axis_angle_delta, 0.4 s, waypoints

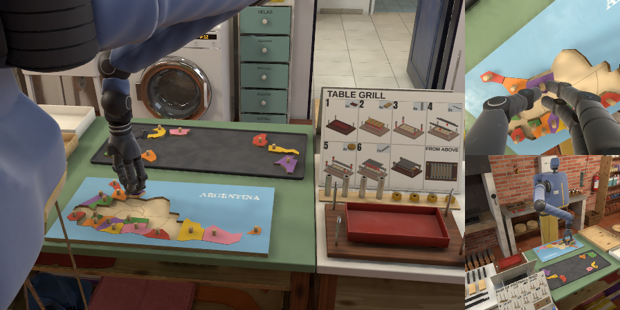R 548 -175 870, -3 -2 -100, -69 -72 4, 1, tips 0 -13 177, 15 14 179, -15 9 177. Base. Camera -636 -547 1670, 86 5 -50, 5 -100 -2

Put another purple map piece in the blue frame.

position: -0.3 0.0 -0.1; rotation: 0.36 0.43 0.83 0.6; gripper: 0.0; thumb: 0.0 0.4 -0.2; index: 0.0 -0.5 -0.2; middle: 0.0 0.0 0.0
base: 0.0 0.0 0.0
